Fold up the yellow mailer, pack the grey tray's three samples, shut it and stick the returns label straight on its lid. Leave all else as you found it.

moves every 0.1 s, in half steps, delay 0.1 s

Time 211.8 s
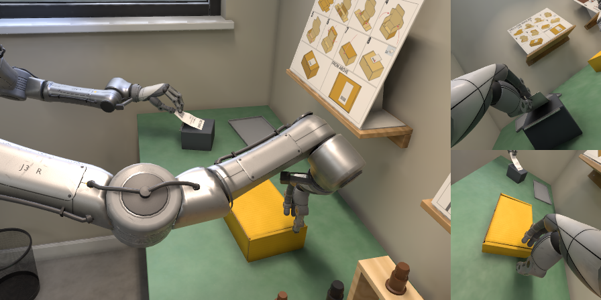C530 R542638411490599493499507600044t514521634i525580635m507581635r489582632e471586355 L462640558574567494433574506000t518454633i524442634m506441634r489444631e322617552

L492436499t498492497
L488434498t497492497
L488436498t497492497i499507498
L492458497t497492497r500501500
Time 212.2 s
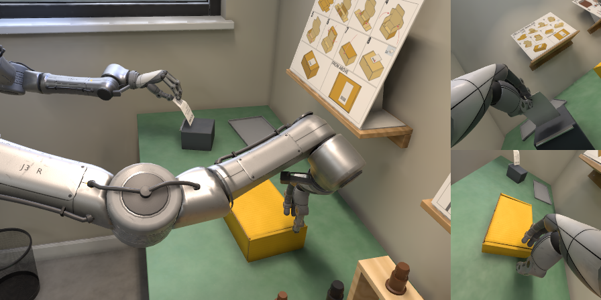C530 R542638411490599493499507600044t514521634i525580635m507581635r489582632e471586355 L460627559574567494433574506000t518454633i524442634m506441634r489445631e320613553

L496482497t497492497
Lt497492497m500504498
Lt497492497
Lt497492497r500501500
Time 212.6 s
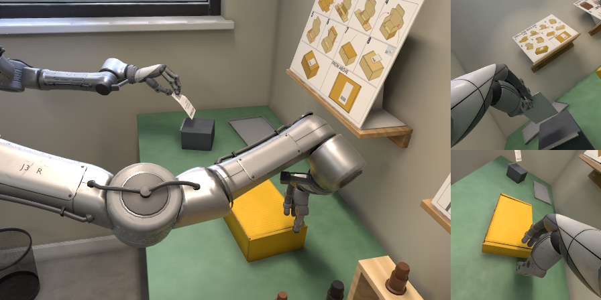C530 R542639411490599493499507600044t514521634i525580635m507581635r489582632e471586355 L460623559574567494433574506000t518455633i524443635m506441634r489446631e319611554

Lt496491497m500503499
Lt496491497
L496496497t496491497
Lt496491497
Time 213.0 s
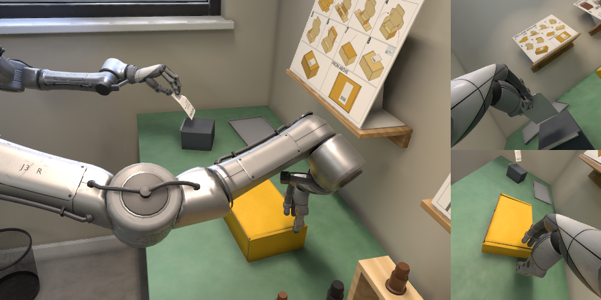C530 R542638411490599493499507600044t514521634i525580635m507581635r489582632e471586355 L460623559574567494433574506000t518455634i524443635m507441635r489447631e319611554

Lt496491497r500501500
Lt496491497m500504498
Lt496491497
L510498477500498500500t496491496i499507497e520544477
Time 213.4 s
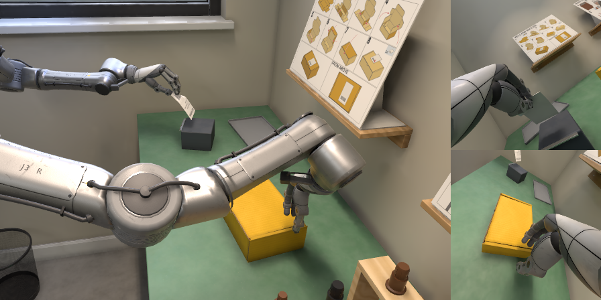C530 R542638411490599493499507600044t514521634i525580635m507581635r489582632e471586355 L459623559574567494433574506000t518455634i524443635m507442635r489448631e318611554

L530500440500494500500t496491496e547602441
L547500413500492500500t496491496
L553500405500490500500t496491497
L553500405500490500500t496490497i499506498
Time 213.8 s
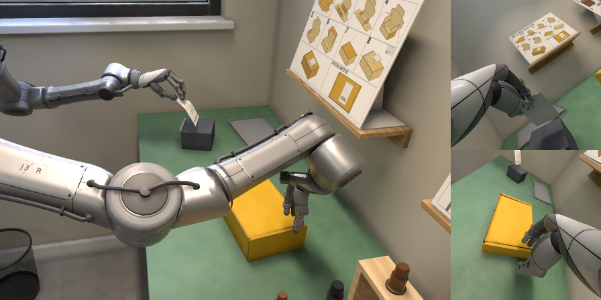C530 R542638412490599493499507600044t514521634i525580635m507581635r489582632e471586355 L465624549574567496433574503000t518455633i524443635m507442634r489448631e326627544

L553500405500490498500t496490497
L551500405500490498500t496490497
L551500405500490500500t496491496
L550500407500490500500t496491496i499507497
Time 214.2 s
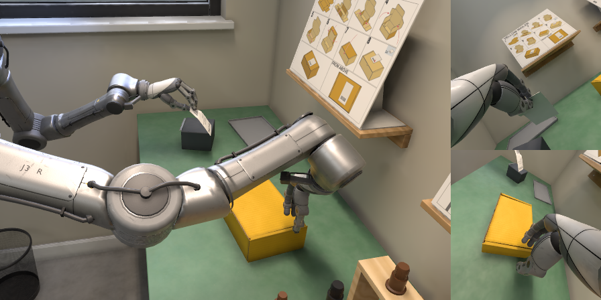C530 R542639411490599493499507600044t514521634i525580635m507581635r489582632e471586355 L478624527574567502433574497000t518455634i525443635m507442634r489448631e344647522

L552500407500490500500t496491496
L552502407500490500500t496490497e574524397
L553500405500490500500t496490497i499506498e564512424
L550502407500490500500t496490497e555502449
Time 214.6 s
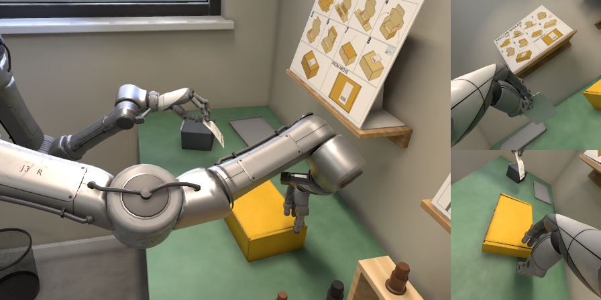C530 R543639411490599493499507600044t514521634i525580635m507581635r489582632e471586355 L489625508574567508433574492000t518455634i525444635m507442634r489448631e360655499

L550502409500492500500t496490496e553496460
L550502409500492500500t496490496e556494467
L550500409500492498500t496490496e559490476
L552502409500490498500t496490496e562486484
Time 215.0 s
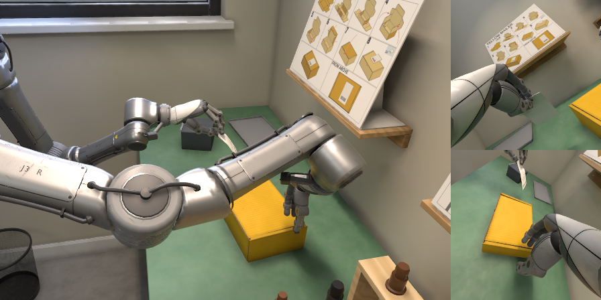C530 R543639411490599493499507600044t514521634i525580635m507581635r489582632e471586355 L499625491573568512433574488000t518455634i525443635m507442634r489448631e371655489

L552502409500490500500t496490496e568478491
L550502409500492500500t496490496e573474498
L550500409500492500500t496490496i498506497e581468504
L550500411500492500500t496490497e589460503
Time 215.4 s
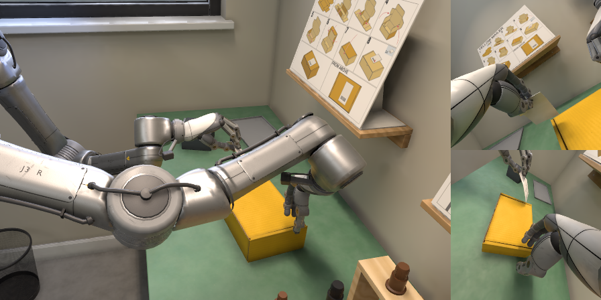C530 R543639411490599493499507600044t514521634i525580635m507581635r489582632e471586355 L511626469572567518435574483000t518455633i525443635m507442634r489448631e384651486

L552500409500492500500t496490497e593450500
L552502409500492500500t496490497e597442492
L550500411500490500500t496491496i499507497e590444471
L538498431500492500500t496491496e564460458
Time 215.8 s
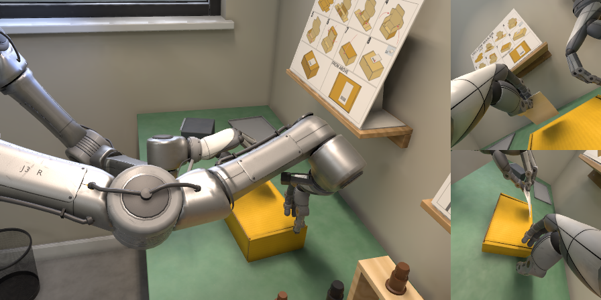C530 R543639411490599493499507600044t514521634i525580635m507581635r489582632e471586355 L521627452571567523436574479000t518455634i525443635m507442634r489448631e403642485

L516498464t496491496e529480472
Lt496490497
Lt496490497
Lt496490497
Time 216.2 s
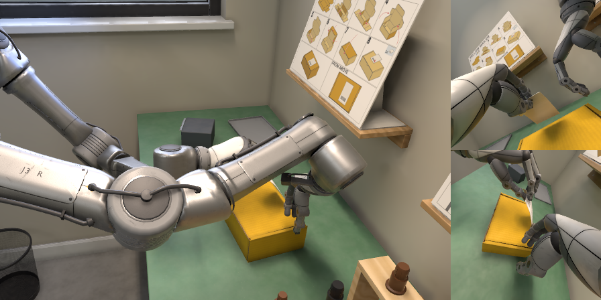C530 R543639411490599493499507600044t514521634i525580635m507581635r489582632e471586355 L526627443570567526437575477000t518455634i525443635m507442634r489448631e411637480

Lt496490496m499504498
Lt496490496
L499498504t496491496
Lt496491497
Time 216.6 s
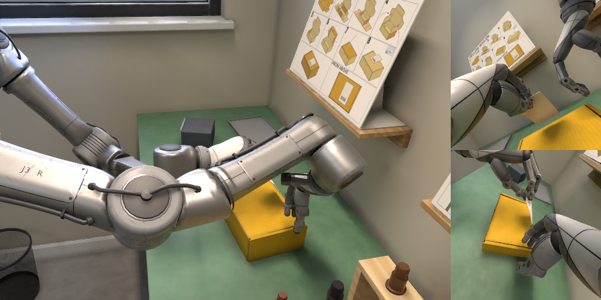C530 R543639411489599493499507600044t514521634i525580635m507581635r489582632e471586355 L526627443570567526437574477000t518455634i525443635m506442634r489448631e411637480

Lt496490497
Lt496490497
Lt496490496
L496500501t496490496
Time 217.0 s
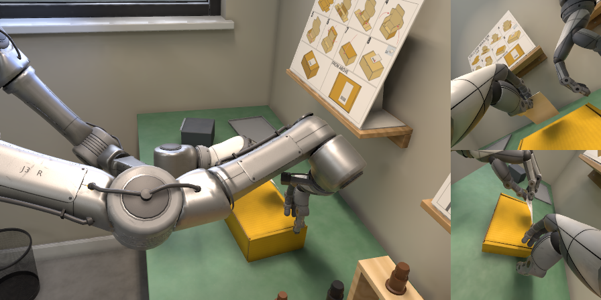C530 R543639411490599493499507600044t514521634i525580635m507581635r489582632e471586355 L526627444570567526437574477000t518455634i525443635m506442634r489448631e411637480

L494510499498496500500t496490496
L490522496496494499500t496490497
L490524496498494500500t496490497
L492522499t496490497
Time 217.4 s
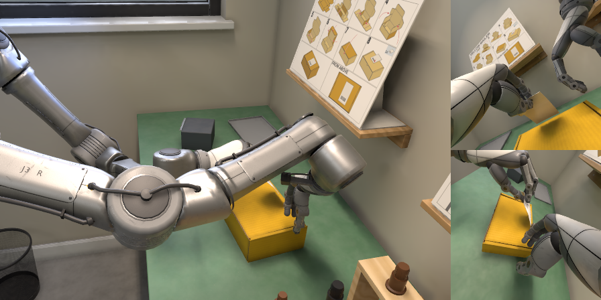C530 R543639411490599493499507600044t514521634i525580635m507581635r489582632e471586355 L525630443569567527438574475000t518455634i525443635m506442634r489448631e410637479

L486520498t496490496
R495500507 L478522496t496490496m500505498
R493506541 L475524494t496490496
R489514575 L475528494t496490497
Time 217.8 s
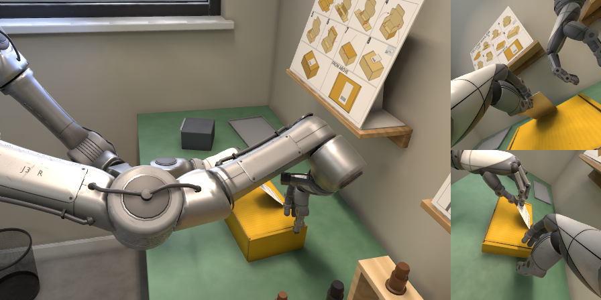C530 R543639412489599493499507600044t514521634i525580635m507581635r489582632e471586355 L522635442569567528438574474000t518455634i525443635m507442634r489448631e407639478

R487518591 L477528494t496490497
R484520584 L478530496t496490496
R478518571 L483532495t495490496
R476516559 L485532493t495490496
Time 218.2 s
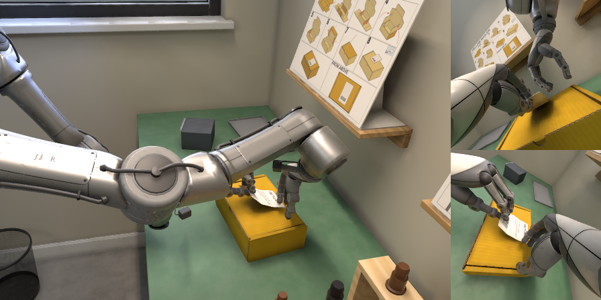C530 R541643430489599493499507600044t514520634i525580635m507581635r489582632e471586369 L518642441569567527438574474000t518455634i525443635m507442635r489448631e403642478

R474518554 L487534494t495490496
R477518551 L488532498t495490496
R484518532 L494520501498500500500t495490496
R490518512 Lt496490496m500504498r500502499
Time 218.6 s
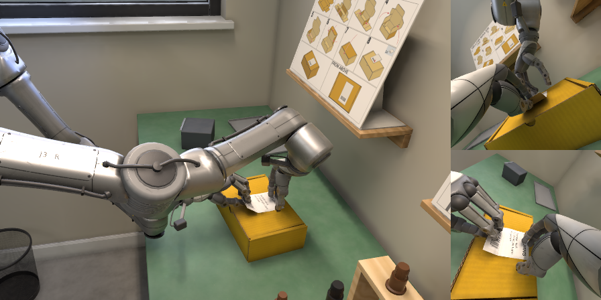C530 R537647440489599493499507600044t514520634i525580635m507581635r489582632e470588376 L516648440569567527438574474000t518455634i525443635m507442635r489447631e400644478

R490518498 Lt496489496i499506498r500503498
R487514496 Lt496489496m499503498r500504498
R477512490e499516471 Lt496489496m499502499
R470510487 Lt496489496i498505498
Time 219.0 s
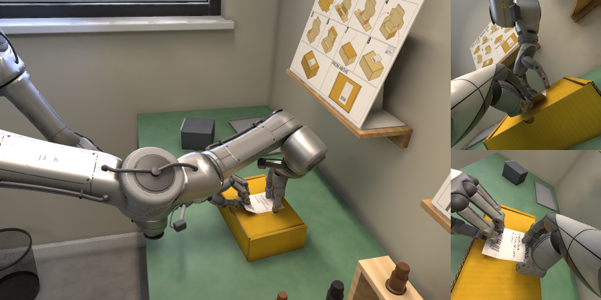C530 R535650441490599493499507600043t514520634i525580635m506579634r489582632e469591376 L516649440569567527438574474000t517456634i525444635m506443634r489446631e400644478

R464510484m500503502 Lt496488496
R464510484 Lt496488496
R466510486m501504503 Lt496488496
R469512489r499500500 Lt496488496
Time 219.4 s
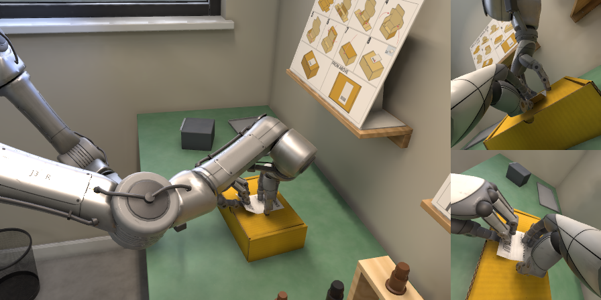C530 R530650439491599494499506600043t514520634i525580635m506579634r489582631e468596365 L516649440569567527438574474000t517456634i524444635m506443634r489445632e400644478

R477516490497500504500 Lt496488496
R485520493m501504503 Lt496488496
Rm501505503 Lt496488496
Rr501500500 Lt496488495r500505497
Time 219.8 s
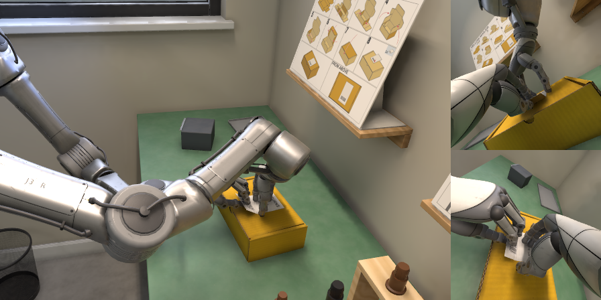C530 R527650438491599495500505600043t514520634i524580635m506579634r488581631e467598360 L516649440569567527438574474000t517456634i524444635m506443634r489445632e400644478

Ri501501501 Lt496488495
R491520494m501506504 Lt496488495
Ri501502501m502507504 Lt497491497i500503499r500504498
Lt499497500i500501500m500501500r500501500
R490522496 Lt500501500i500499500m500499500r500499500
Rm502507504
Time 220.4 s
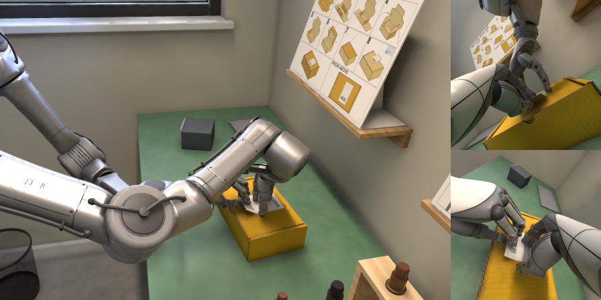C530 R527650438491600495500505600043t514520634i525580636m506580635r489582631e467599360 L516649440569567527438574474000t517457634i525444635m506443634r489445631e400644478

Ri501502500m502508504 Lt500501500i500499500m500499500r500499500
Lt500501500i500499500m500498500r500499500
Lt499503500i500497500m500496500r500497500
Rm502509504 Lt499508500i500493500m500493500r500492500
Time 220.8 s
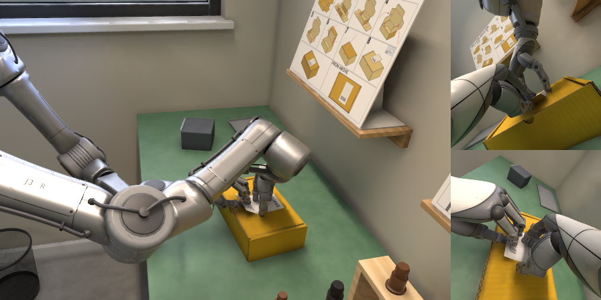C530 R527650438491600495500505600043t514520634i525580636m506579635r489582631e467599360 L516649440569567527438574474000t517458634i524443635m506442634r489444631e400644477

Ri500502500 Lt498510500i500492501m500494501r500490500
Rm501510504 L498498502t498509500m500496501r500492500
Lt498509501m500498501
Ri500501500m501511504 Lt498509501i500499500
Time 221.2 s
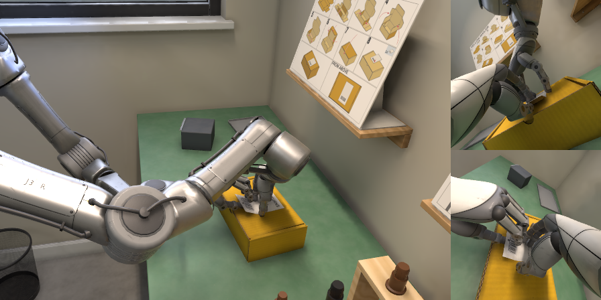C530 R527650438491600495500505600044t514520634i525581635m507579635r489581631e467599360 L516649440569567527438574474012t516463633i524434635m506434635r489434631e400644477

Lt498510501
hold
Rm501511505 Lt498510502
Ri499500500m501512505
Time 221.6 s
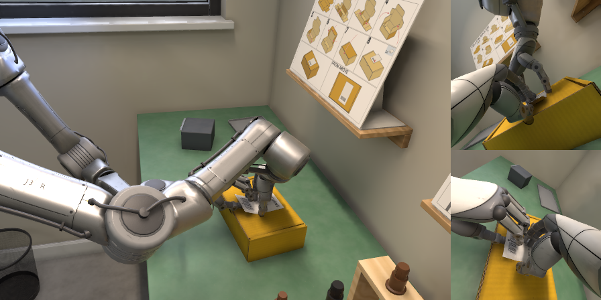C530 R527650438491600495500505600044t514520634i525582635m507580634r489582631e467599360 L516649440569567527439574473014t516464633i524434635m506433635r489432631e400644477

Lt498510503
Ri500499500 L496502499
Rm501513505 L488502498t498510502e501500504
L481500495t498511502
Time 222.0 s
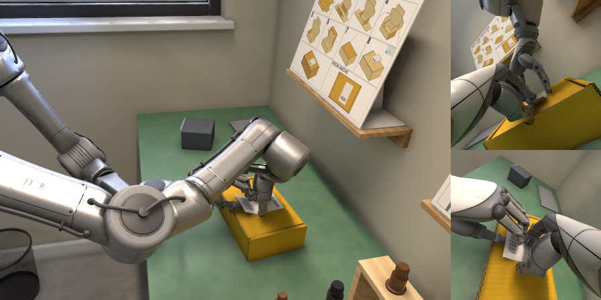C530 R526650438491600495500505600044t514520634i525581635m507580635r489582631e467599360 L516649440569567527439574473015t516464634i524434635m506433635r489432631e400644477

L477498492
Rm499514505 L475498490
L469496489
L469498489t498509501
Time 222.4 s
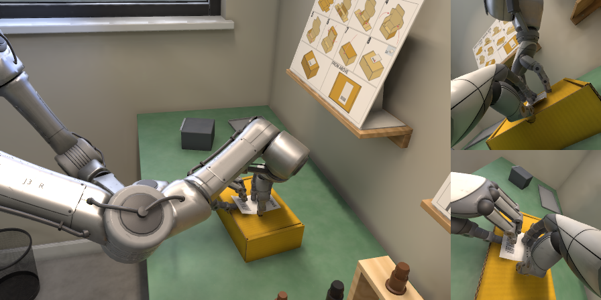C530 R526650438491599495499505600044t514520634i525581635m508581635r489581631e467599360 L511648438569567527439574474018t515468635i524433635m506433635r489432631e398645478

Rm498513504 L458496485
L450494481t499505501
L464492486t501495500
Rm498514504 Lt501492499
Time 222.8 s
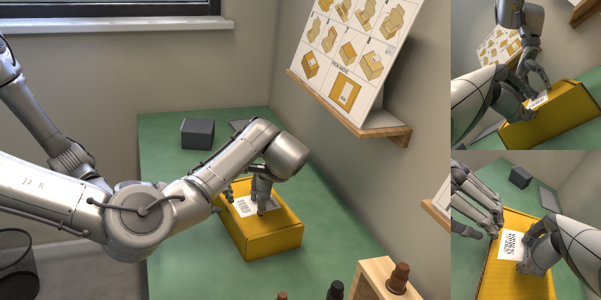C530 R526650438491599495499505600045t514520634i525581635m507581635r489581631e467599360 L502647435569567527438574474025t514475636i524433635m506433635r489432631e393648477

Rm498513504 Lt501492499
Lt501496499
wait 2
L502502502
Rm497513504
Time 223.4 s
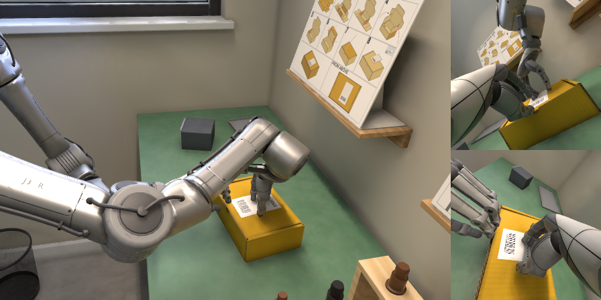C530 R526650438491599495499505600045t514520634i525581635m507581635r489581631e467599360 L502646435569567527438574474016t516466634i524433635m506433635r489432631e392649476

hold
L502500502
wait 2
R487518492493500503500m498513504 L492492511t500503500i500496500m500496500r500497500
R475514490493498503500 L484482520t499506500i500493500m500493500r500493500
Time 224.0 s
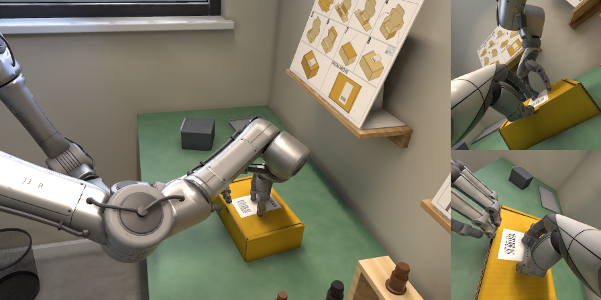C530 R526650438491599495499505600045t514520634i525581635m506581635r489581631e467599360 L502647435569567527438574474016t516466634i524433635m506433635r489432631e392648477

R464514488493496503500 L480476525t499509500i500490500m500490500r500490500
R456516486 L478474525t498510500i500489500m500490500r500490500
R452518482m501507503 L478474525t498511500i500489500m500489500r500490500e494502521
R454518482m502504503 L480476523t498511500i500489500m500489500r500490500
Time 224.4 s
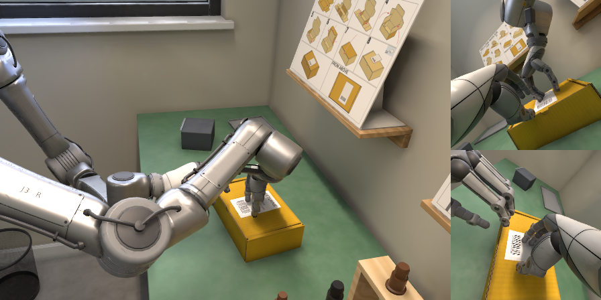C530 R521649436492600495498505600048t514520634i525581635m503588636r489581631e465601354 L499642439569567527438574474036t514475634i524423635m506423635r489422631e389650480

R456520482m503501502 L482476523t498511499i500490500m500489500r500489500
R460518483m503498502 L480476523i500493500
R468502486m503496502 L480476523
R479488490m503495501 L482478523
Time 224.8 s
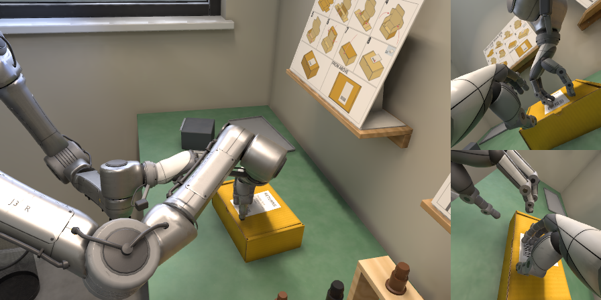C530 R514649434492600495498505600049t514520634i525581635m503590637r489581631e463605347 L495638443569567527438574474060t512487634i524411635m506411635r488410631e386651484

R490486496m503494500 L487486516
Rm501495498
Rm500497497
Rm499498498
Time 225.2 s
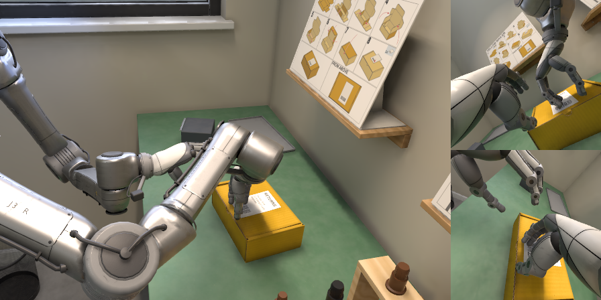C530 R511648432490599493497507600046t514520634i525581635m507583638r489581631e463604345 L492634447569567527438574474064t512489634i524409635m506409635r488408631e385651486

L498498500
hold
R496496499 L496498499
L496496499
hold
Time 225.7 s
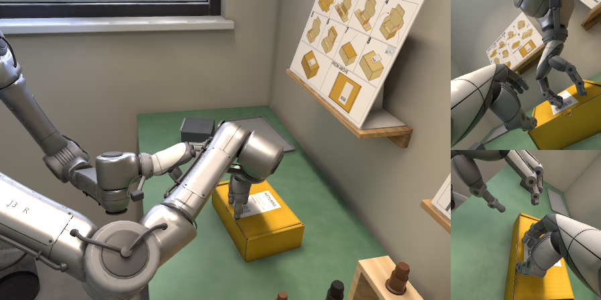C530 R511648432490599492497507600045t514520634i525581635m506581636r489581631e463604345 L492634447569567527438574474064t512489634i524409635m506409635r488408631e385651486

hold
L498500502
hold
R496490485t499497500i500504500m500504500r500504500 L492496511t500503500i500497500m500497500r500497500
R497472459t499493500i500507500m500507500r500507500 L483488526t499506500i500494500m500494500r500494500
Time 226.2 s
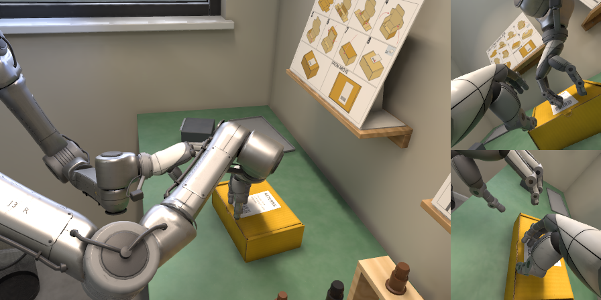C530 R511647432490599492497507600045t514520634i525581635m506581636r489582631e463604345 L492634447569567527438574474064t512489634i525409635m506409635r488408631e385651486

R497458437t498490500i500510500m500510500r500510500 L475482538t499509500i500491500m500491500r500491500e493498539
R496456430t498489500i500510500m500511500r500511500 L475480542t498510500i500490500m500490500r500490500e496494550
R496456430t498489500i500511500m500511500r500511500 L474480544t498511500i500490500m500489500r500489500e492494545
R495456432t498490500i500511500m500511500r500511500 L474482544t498511500i500491500m500489500r500490500
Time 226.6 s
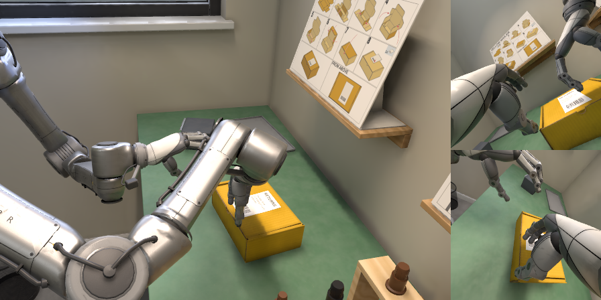C530 R510639419490599492497507600069t512509634i525593635m507593636r489594631e462601335 L487631455569567527438574474087t510500634i525397636m506397636r488397632e383651493

R495456432t498490500i500511500m500510500r500510500 L474482544t499508499i500492499m500492499r500492500
R496456430t498490500i500510500m500510500r500510500 L474482544m500496499
R498456431t498490499i500509500m500510500r500510500 L477482543m500498500
R498456431i500506499 L477480543e484494534
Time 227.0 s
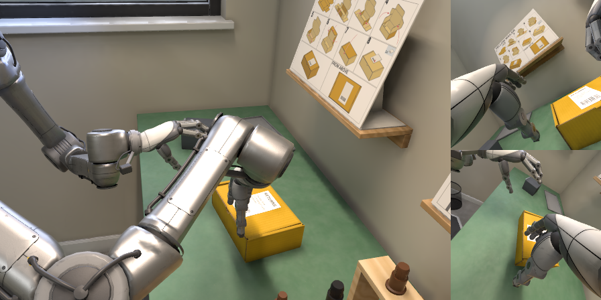C530 R510630404490599493497507600097t509495634i525608636m507607636r489608632e459597323 L482627464569567527438574474104t509510633i525388635m507388635r488387632e378651500

R497464447 L480484535e489494529
R496482475
R497496495 L495498505
hold
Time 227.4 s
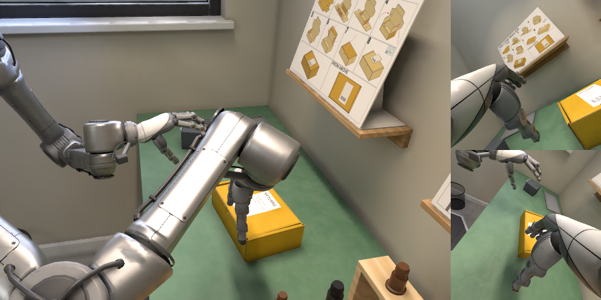C530 R509625395490599493497507600104t509490633i525612635m507612636r489613632e457593316 L480625469569567527438574474104t509510633i525387635m507387635r488387632e375650505

hold
hold
hold
hold
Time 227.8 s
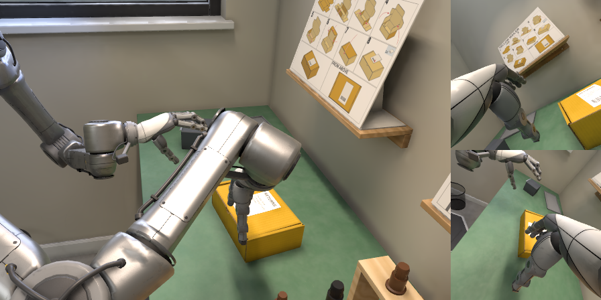C530 R509625395489599492497507600104t509490633i525612635m507612636r489613632e457593316 L480625469569567527438574474104t509510633i525387635m507387635r488387632e375650505

hold
hold
hold
hold
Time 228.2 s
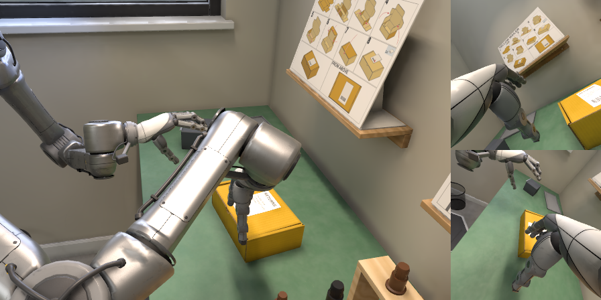C530 R510625395489599492497507600104t509490633i525612635m507612636r489613632e457593316 L480625469569567527438574474104t509510633i525387635m507387635r488387632e375650505

done
